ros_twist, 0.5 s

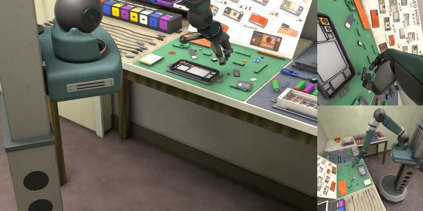R 567 210 46, 30 -24 -92, 65 76 1, 4, tips 18 33 106, 19 60 108, 6 43 75. Base. Camera -100 -1131 767, 26 82 -51, 95 -30 0

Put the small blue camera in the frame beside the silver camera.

twist: {linear: {x: 0.019, y: -0.003, z: -0.050}, angular: {x: -0.14, y: -0.17, z: 0.18}}
gripper: {position: 0.005}
thumb: {thumb_x: 0.000, thumb_y: 0.000, thumb_z: 0.000}
index: {index_x: 0.000, index_y: 0.000, index_z: 0.000}
middle: {middle_x: 0.000, middle_y: 0.000, middle_z: 0.000}
cmd_vel: {linear: {x: 0.000, y: 0.000}, angular: {z: 0.000}}
